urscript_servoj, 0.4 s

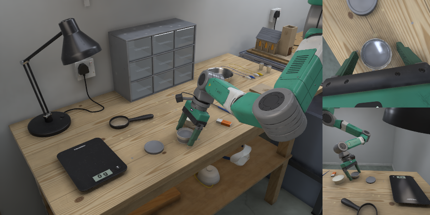R joints -20 68 118 125 149 86 -99, 299 -271 21, 40 -12 -91, -29 -96 0, 94. Torso joints 489. Camera 888 363 664, -52 -68 -52, -79 61 -1
servoj([-0.3414, 1.1895, 2.0573, 2.1831, 2.5922, 1.4935, -1.7330])
rq_move(37)
set_torso([0.489])

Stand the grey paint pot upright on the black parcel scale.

servoj([-0.3426, 1.1896, 2.0580, 2.1845, 2.5924, 1.4929, -1.7332])
rq_move(130)
